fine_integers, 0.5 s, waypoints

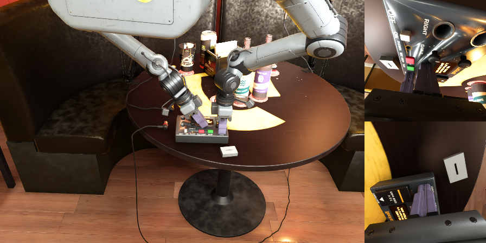R 296 -190 812, 1 1 -100, -98 -21 -1, 1. L 313 -116 818, 12 -57 -82, 98 21 0, 0. Camera -669 -276 1510, 80 20 -57, 25 -97 1
29603,-18976,81222,-24363,19648,-69,70,31277,-11586,81787,16458,20304,-5244,3

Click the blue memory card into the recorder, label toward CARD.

29604,-18977,81725,-24370,19659,-72,0,31179,-11582,81091,16476,20340,-5217,500
